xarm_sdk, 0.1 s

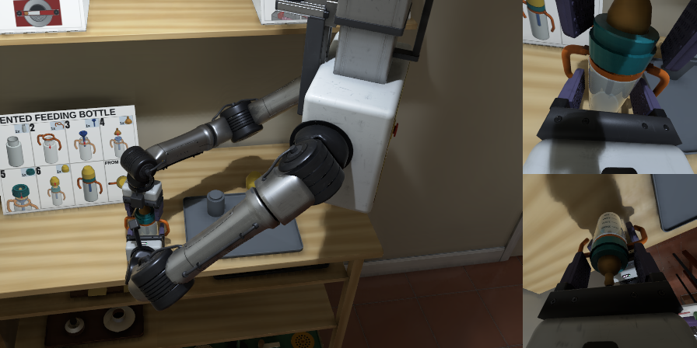R 509 90 135, 0 0 -100, -99 -13 0, 70. L 507 95 60, 38 -91 -14, -92 -39 0, 73. Base. Camera -95 1052 1253, 21 -72 -66, -95 -32 5
right.set_servo_cartesian([508.6, 89.8, 134.6, 179.9, -0.2, -82.6])
right.set_gripper_position(631)
left.set_servo_cartesian([506.6, 94.9, 60.2, -179.1, -82.2, -68.0])
left.set_gripper_position(660)
base.move(0.0, 0.0, 0.0)

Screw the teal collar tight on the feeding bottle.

right.set_servo_cartesian([513.6, 91.0, 177.5, 181.0, -0.3, -82.6])
left.set_servo_cartesian([494.9, 125.2, 79.0, -178.9, -82.1, -68.2])
base.move(0.0, -0.1, 0.0)
